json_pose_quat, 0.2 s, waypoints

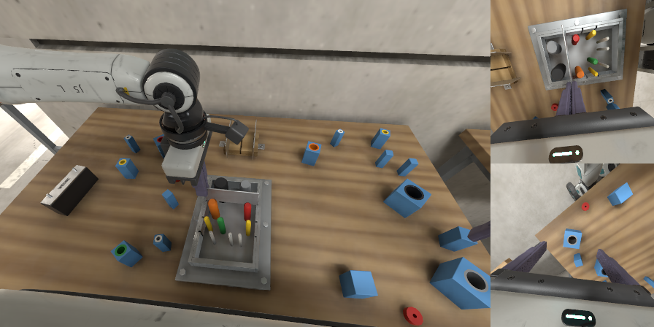R 247 -416 156, 0 0 -100, 71 70 0, 128. L 371 127 94, -1 3 -100, -100 0 1, 2. Base. Head 5 52. Camera 145 7 486, 62 6 -78, 10 -100 0
{"right": {"position": [0.247, -0.416, 0.156], "rotation": [0.001, 0.385, 0.923, 0.001], "gripper": 0.128}, "left": {"position": [0.371, 0.127, 0.094], "rotation": [0.006, -0.707, 0.707, 0.012], "gripper": 0.002}, "base": [0.000, 0.000, 0.000], "head": [0.095, 0.899]}

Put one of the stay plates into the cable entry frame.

{"left": {"position": [0.370, 0.124, 0.093], "rotation": [0.003, -0.709, 0.705, 0.000], "gripper": 0.000}}
